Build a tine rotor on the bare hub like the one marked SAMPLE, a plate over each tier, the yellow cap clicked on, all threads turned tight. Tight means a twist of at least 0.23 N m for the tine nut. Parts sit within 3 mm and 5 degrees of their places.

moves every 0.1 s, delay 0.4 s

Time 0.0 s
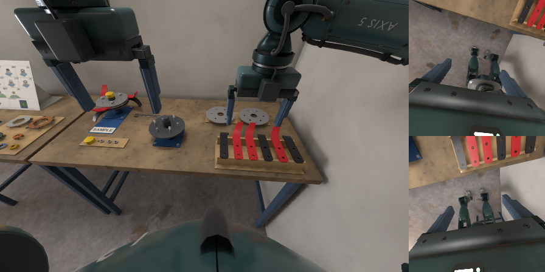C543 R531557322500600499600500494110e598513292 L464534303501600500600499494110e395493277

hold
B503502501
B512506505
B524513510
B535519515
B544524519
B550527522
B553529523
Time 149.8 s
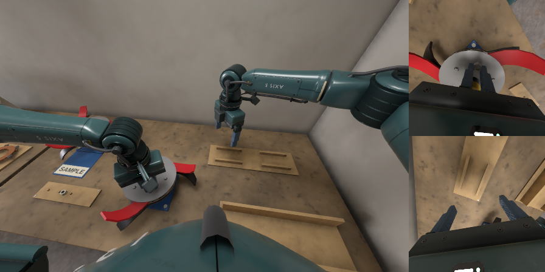C543 R520593349500600500544500410098e580530305 L459604302500600500410500457016e387532291

L501500499499554501500
L501500499499554500500e501497501
L501500498499555500500
L501500498499555501500
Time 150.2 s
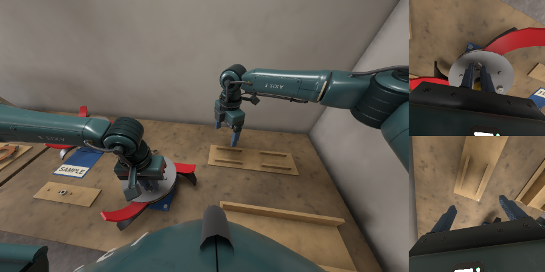C543 R520593349500600500544500410098e580530305 L460604302500600500402500520016e388532292

L500500498499555501500e500497501
L500500498499555500500
L499500498499555500500
L499500498499555501500e501497501
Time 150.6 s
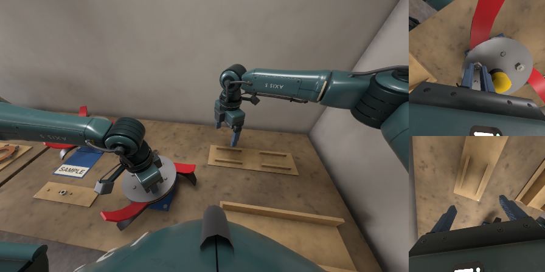C543 R520593349500600500544500410098e580530305 L460604302500600500448500585016e389531293

L498500499499555501500
L498500499499554501500
L498500499500555501500e498497499
L498500500499556501500
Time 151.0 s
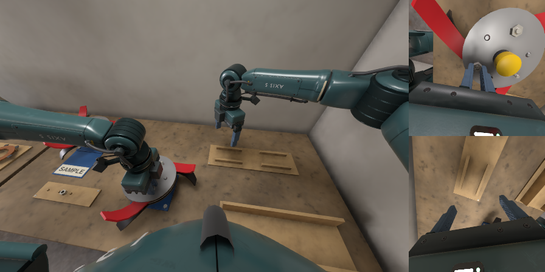C543 R520593349500600500544500410098e580530305 L460604301500600500527500596016e389530293

L498500500499555501500
L498500501500554501500e498497499
L498500501500555501500
L498500501500555501500
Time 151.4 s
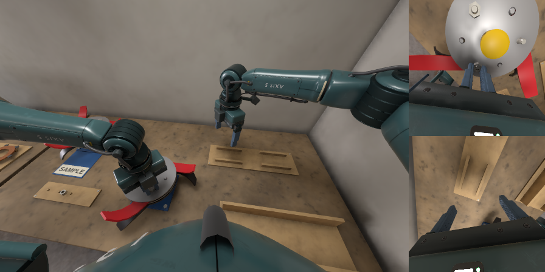C543 R520593349500600500544500410098e580530305 L460604300500600500589500545016e388529292

L498500502500556501500e499497499
L499500502500551501500
L499500502500532501500
hold
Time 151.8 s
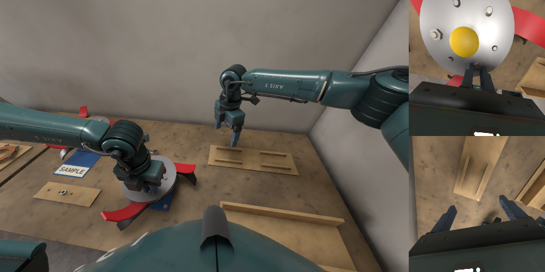C543 R520594349500600500544500410098e580530306 L459604300500600500594501466016e388529292

hold
hold
L500500501500500500510
L500500501500500500509
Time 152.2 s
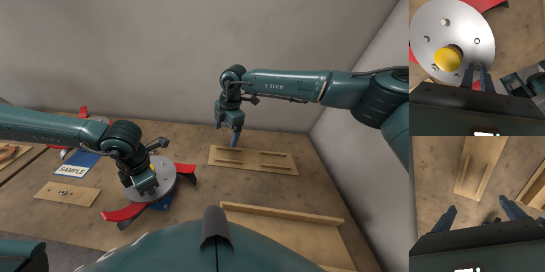C543 R520594349500600500544500410098e580530306 L458604300500600501558501419016e387529291

hold
hold
L500500500500487500500
L501500500500464500500e503499502
